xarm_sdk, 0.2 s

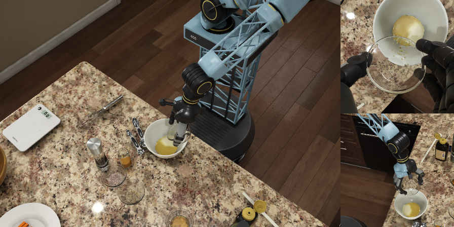R 617 213 1093, 22 -13 -97, -83 -55 -11, 88, tips 0 -56 176, 30 39 178, 0 55 178, -30 45 178. Camera 1135 656 2154, -43 -40 -81, -65 76 -3
arm.set_servo_cartesian([616.9, 213.3, 1093.4, -173.5, -13.2, -57.8])
arm.set_gripper_position(491)
arm.move_thumb(0.0, -56.3, 175.9)
arm.move_index(30.3, 39.3, 177.6)
arm.move_middle(0.0, 55.0, 178.1)
arm.move_ring(-30.3, 45.5, 178.3)

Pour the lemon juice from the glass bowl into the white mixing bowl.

arm.set_servo_cartesian([615.8, 218.3, 1096.6, -176.0, -22.6, -57.5])
arm.set_gripper_position(407)
arm.move_thumb(0.0, -43.2, 174.9)
arm.move_index(30.3, 39.0, 177.5)
arm.move_middle(0.0, 39.9, 176.9)
arm.move_ring(-30.3, 38.6, 177.8)
